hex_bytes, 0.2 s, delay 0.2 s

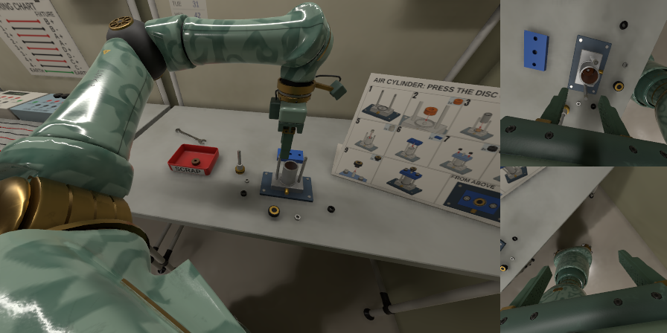R 398 132 23, 0 100 0, 75 0 -67, 110. L 86 250 333, 0 100 0, -17 0 -98, 51. Base. Head 42 44. Camera 396, 0 69 72, 100 0 0

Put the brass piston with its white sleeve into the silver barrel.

8008008008008008000005DF76D8AA8008008008A3800800800800800
